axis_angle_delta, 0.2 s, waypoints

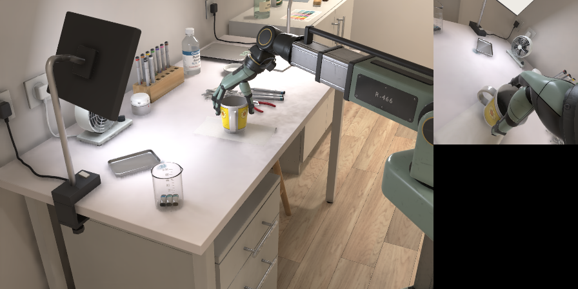R 342 -552 73, 0 0 -100, 94 -34 0, 81, tips 16 -2 125, 22 96 126, 4 92 125, -12 92 122. Camera 760 698 687, -24 -84 -48, -96 29 -3

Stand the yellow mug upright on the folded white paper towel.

position: 0.0 0.0 -0.3; gripper: 6.6; thumb: 0.1 2.9 0.1; index: -0.1 -1.6 0.2; middle: 0.0 -1.4 -0.1; ring: 0.0 0.0 0.0
